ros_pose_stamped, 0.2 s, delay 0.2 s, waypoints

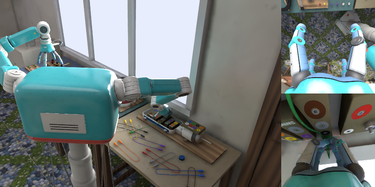R 459 -505 77, 47 -43 -77, 85 -1 53, 2, tips 0 -3 120, 5 0 124, 0 13 121, -13 0 121. L 406 259 469, 1 0 -100, 0 -100 0, 126, tips 0 73 123, 73 0 123, 0 -73 123, -73 0 123. Base. Camera -930 -368 1046, 86 4 -50, 5 -100 2
right_pose: {position: {x: 0.4591, y: -0.5053, z: 0.0767}, orientation: {x: 0.708, y: 0.620, z: 0.041, w: 0.336}}
right_gripper: {position: 0.0021}
right_thumb: {thumb_x: 0.0000, thumb_y: -0.0027, thumb_z: 0.1205}
right_index: {index_x: 0.0049, index_y: 0.0000, index_z: 0.1235}
right_middle: {middle_x: 0.0000, middle_y: 0.0128, middle_z: 0.1206}
right_ring: {ring_x: -0.0133, ring_y: 0.0000, ring_z: 0.1207}
left_pose: {position: {x: 0.4060, y: 0.2591, z: 0.4693}, orientation: {x: 1.000, y: 0.000, z: 0.003, w: 0.000}}
left_gripper: {position: 0.1261}
left_thumb: {thumb_x: 0.0000, thumb_y: 0.0727, thumb_z: 0.1231}
left_index: {index_x: 0.0728, index_y: 0.0000, index_z: 0.1231}
left_middle: {middle_x: 0.0000, middle_y: -0.0728, middle_z: 0.1231}
left_ring: {ring_x: -0.0728, ring_y: 0.0000, ring_z: 0.1231}
base: {forward: 0.0000, left: 0.0000, turn_left: 0.000}

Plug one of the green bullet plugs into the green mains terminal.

right_pose: {position: {x: 0.4589, y: -0.5054, z: 0.0767}, orientation: {x: 0.709, y: 0.617, z: 0.041, w: 0.337}}
right_gripper: {position: 0.0254}
right_thumb: {thumb_x: 0.0000, thumb_y: -0.0192, thumb_z: 0.1229}
right_index: {index_x: 0.0185, index_y: 0.0000, index_z: 0.1231}
right_middle: {middle_x: 0.0000, middle_y: 0.0204, middle_z: 0.1240}
right_ring: {ring_x: -0.0194, ring_y: 0.0000, ring_z: 0.1238}
left_pose: {position: {x: 0.4054, y: 0.2593, z: 0.4692}, orientation: {x: 1.000, y: 0.000, z: -0.001, w: 0.000}}
